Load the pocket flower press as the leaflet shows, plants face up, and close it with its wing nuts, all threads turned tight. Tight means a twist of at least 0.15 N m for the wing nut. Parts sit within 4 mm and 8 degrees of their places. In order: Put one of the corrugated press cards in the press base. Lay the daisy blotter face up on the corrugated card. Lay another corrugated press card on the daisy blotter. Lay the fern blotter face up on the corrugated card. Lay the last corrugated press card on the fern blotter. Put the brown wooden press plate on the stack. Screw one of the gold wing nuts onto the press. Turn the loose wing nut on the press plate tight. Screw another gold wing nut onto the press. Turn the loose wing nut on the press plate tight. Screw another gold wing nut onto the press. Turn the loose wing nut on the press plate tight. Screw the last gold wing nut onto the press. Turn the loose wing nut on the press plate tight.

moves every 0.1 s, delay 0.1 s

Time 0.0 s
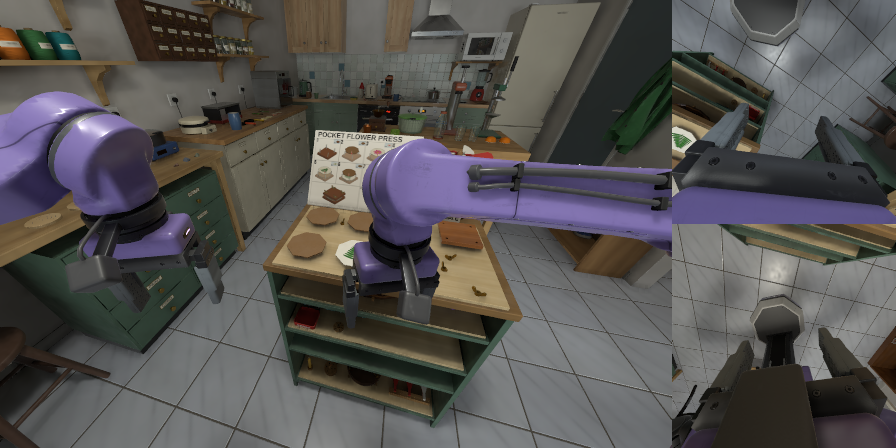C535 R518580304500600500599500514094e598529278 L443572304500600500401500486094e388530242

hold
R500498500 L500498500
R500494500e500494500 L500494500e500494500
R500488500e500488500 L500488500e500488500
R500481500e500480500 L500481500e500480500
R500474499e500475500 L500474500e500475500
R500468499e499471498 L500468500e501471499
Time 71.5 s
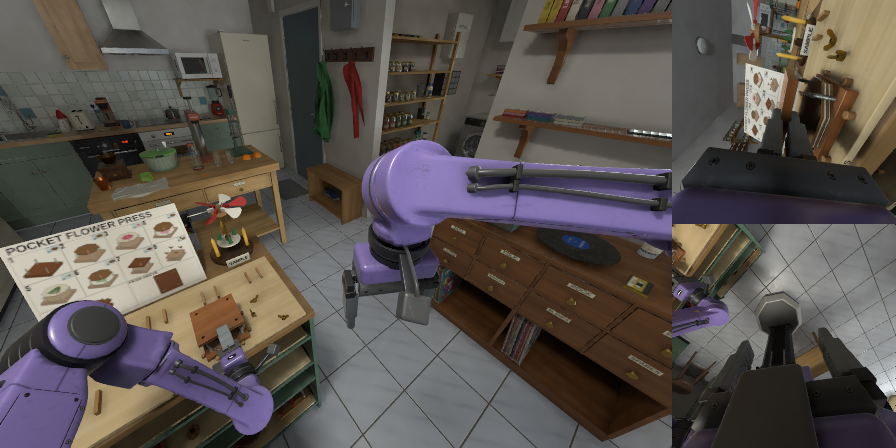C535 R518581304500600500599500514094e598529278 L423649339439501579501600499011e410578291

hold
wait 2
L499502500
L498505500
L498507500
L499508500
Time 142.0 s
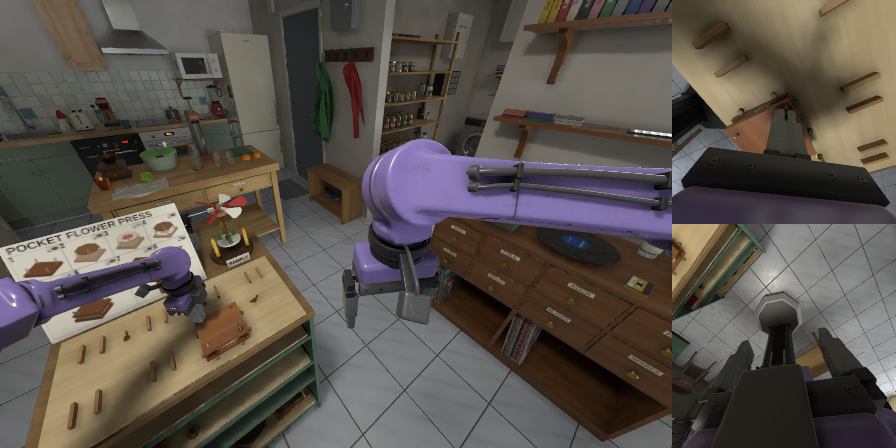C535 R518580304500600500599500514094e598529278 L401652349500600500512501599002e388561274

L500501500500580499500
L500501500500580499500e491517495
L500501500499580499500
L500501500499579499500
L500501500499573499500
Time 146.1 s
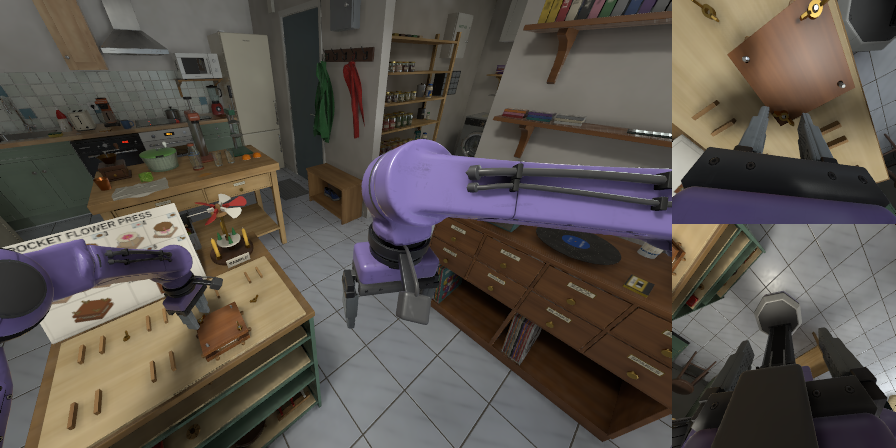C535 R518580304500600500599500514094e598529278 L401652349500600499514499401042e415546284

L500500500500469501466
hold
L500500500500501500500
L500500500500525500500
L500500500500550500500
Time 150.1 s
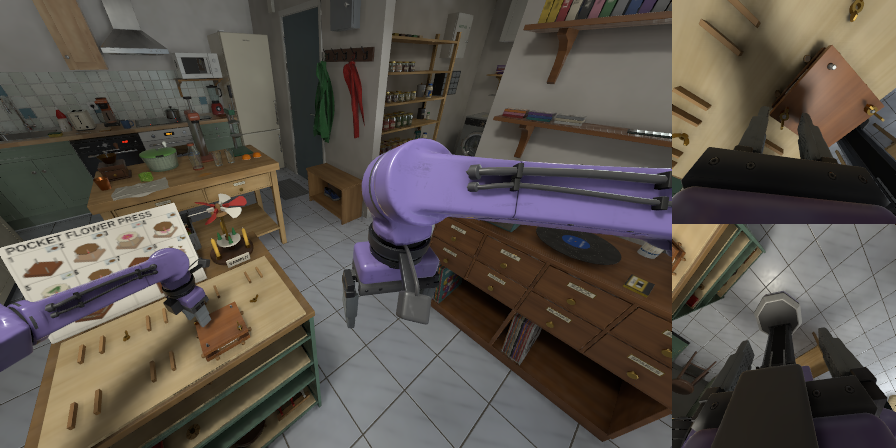C535 R518580304500600500599500514094e598529278 L401653349500600500595500470042e383571271

L500499500500433500500
L500500500500425500500
L500500500500421500500
L500500500500420501500e507487504
L500500500500420501500
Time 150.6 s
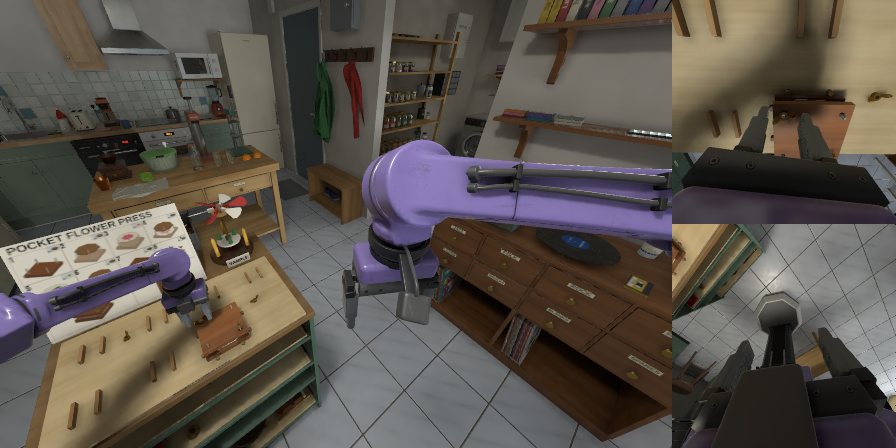C535 R518581304500600500599500514094e598529278 L401653349500600499577500564042e386566273

L500500500500420501500
L500499500500420501500
L500499500500420501500e511485506
L500499500500424500460
L500500500500445500460
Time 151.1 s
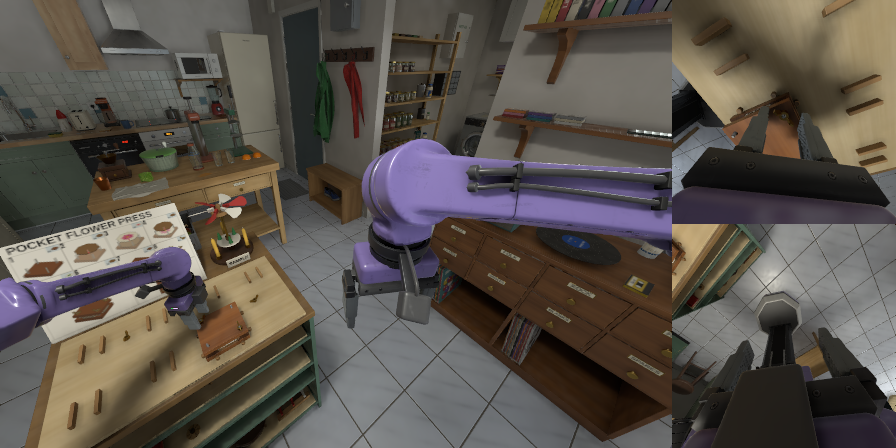C535 R518581304500600500599500514094e598529278 L401653349500600499487501599042e389561275

L500500500500469500469
hold
L499500500500501500500
L499500500500524500500
L499501500500549500500
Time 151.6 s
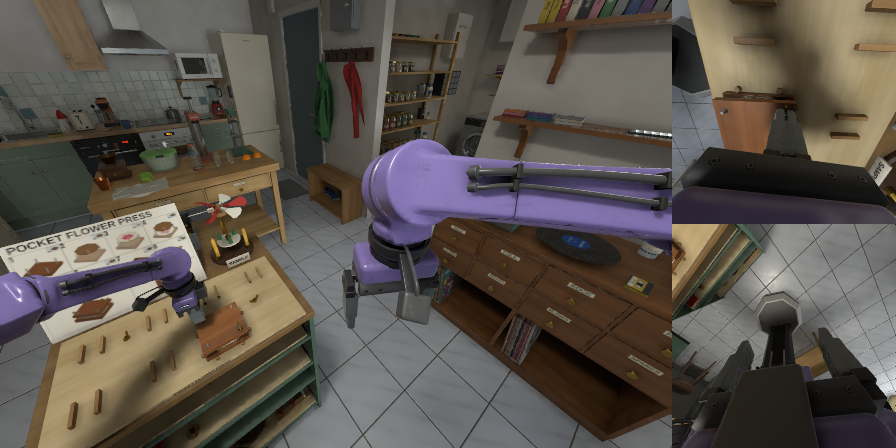C535 R518581304500600500599500514094e598529278 L401653349500600499457501590002e390559275

L499501500500568500500e489515495
L499501500500577500500
L499501500500579499500
L499501500500578499500
L499501500500565499500e491514494
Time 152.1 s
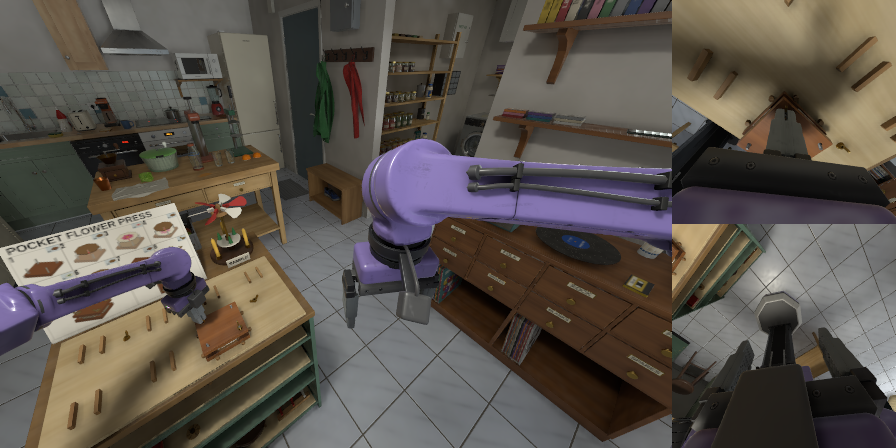C535 R518581304500600500599500514094e598529278 L401653349500600499544501590002e387563274

L500501500500549499500
L500501500500529500500
hold
L500501500500506500500
hold
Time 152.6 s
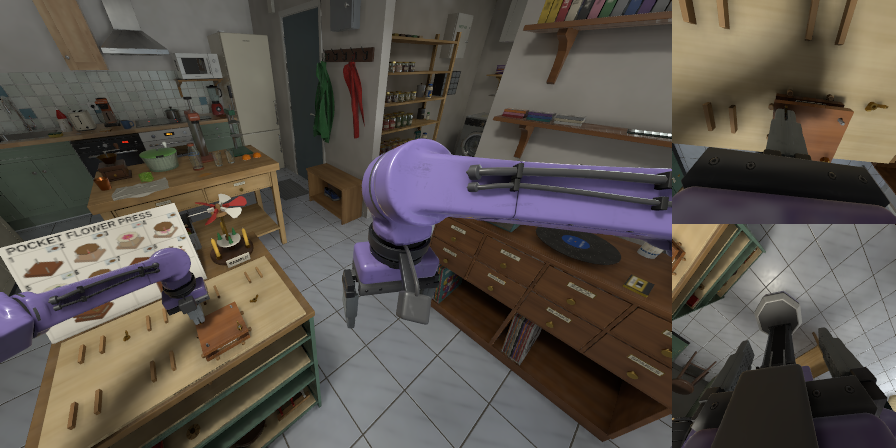C535 R518580304500600500599500514094e598529278 L401653349500600500584501554002e385567273

hold
hold
L500501500500522499500
L500501500499541499500
L500501500499547500500
L500501500499539500500
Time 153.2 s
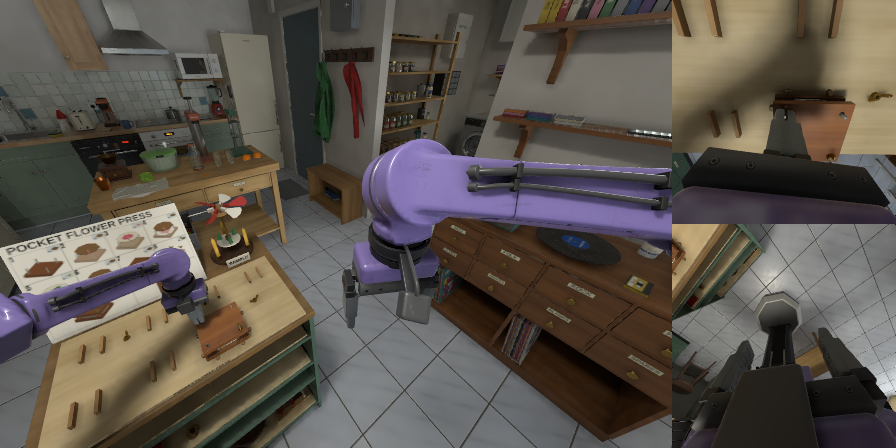C535 R518580304500600500599500514094e598529278 L401653349500600500595500532002e384568272

L500501500500524500500
hold
hold
hold
hold
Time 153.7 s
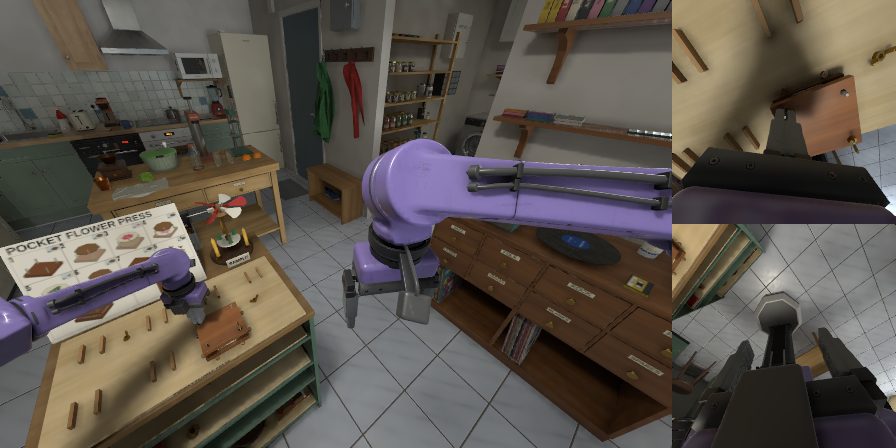C535 R518580304500600500599500514094e598529278 L401653349500600500600500506003e384569272

L500501500499502500514
hold
hold
hold
L500498500500500500500
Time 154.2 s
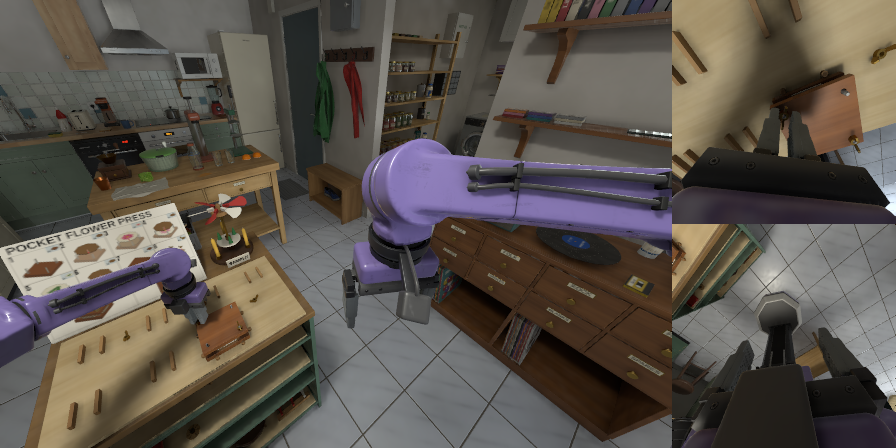C535 R518580304500600500599500514094e598529278 L401653349500600499600500504017e384569272

L498492500500497500500e498499497
L496485500500493500500e497496495
L489482499500481500500e495494492
L483482498501468500500
L476484497500455500500
